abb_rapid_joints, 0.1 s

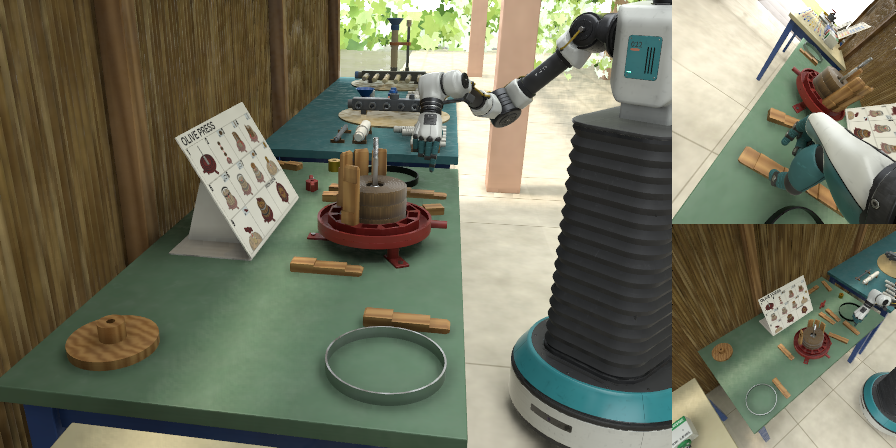R joints 16 43 108 63 -81 -25, 479 -342 95, 0 0 -100, 76 65 0, 27, tips 15 18 124, 15 76 125, 7 44 74, -10 40 66, -22 39 59. Torso joints 303. Base. Camera 1713 801 560, -58 -73 -36, -79 62 0
MoveAbsJ [15.5,42.7,108.3,62.7,-81.2,-24.8], vmax, fine, tool0;
g_MoveTo 26.6;
Set_thumb [15.3,18.0,124.2];
Set_index [15.5,75.6,125.4];
Set_middle [6.5,43.5,73.9];
Set_ring [-9.8,40.3,65.8];
Set_little [-21.5,39.1,59.3];
Set_torso [303.1];
Set_base [0.0,0.0,0.0];

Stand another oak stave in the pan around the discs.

MoveAbsJ [14.5,40.9,106.7,61.0,-80.0,-26.8], vmax, fine, tool0;
g_MoveTo 26.3;
Set_thumb [15.4,17.9,124.2];
Set_index [15.5,75.7,125.4];
Set_middle [6.5,43.0,73.4];
Set_ring [-9.8,40.2,65.3];
Set_little [-21.0,39.1,59.1];
Set_base [0.3,-0.1,0.0];
